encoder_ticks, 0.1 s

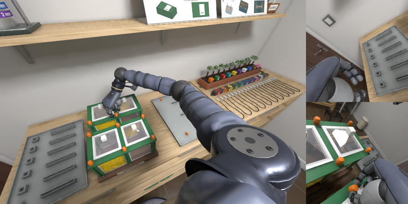R joints 70 33 -69 68 108 -82 -76, 574 -145 203, 0 2 -100, -27 96 2, 5, tips 15 32 124, 16 59 125, 6 44 71, -9 40 63, -21 39 57. L joints 63 96 -49 131 78 -69 40, 420 370 351, 0 0 -100, -100 0 0, 18, tips 15 -30 124, 24 -63 125, 6 -64 126, -10 -40 66, -22 -39 59. Torso joints 837. Base. Head -38 44. Camera 115 -51 693, 57 -45 -69, -62 -78 0
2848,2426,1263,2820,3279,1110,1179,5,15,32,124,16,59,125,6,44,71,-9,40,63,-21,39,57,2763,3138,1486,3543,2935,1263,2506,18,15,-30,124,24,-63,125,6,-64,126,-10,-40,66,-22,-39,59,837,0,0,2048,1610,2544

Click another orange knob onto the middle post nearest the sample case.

2850,2427,1264,2823,3279,1109,1183,0,16,42,121,17,51,122,6,44,68,-10,41,61,-20,40,55,2763,3139,1485,3543,2935,1264,2505,18,15,-30,124,24,-63,125,6,-65,125,-10,-41,65,-21,-39,59,837,0,0,2048,1611,2544
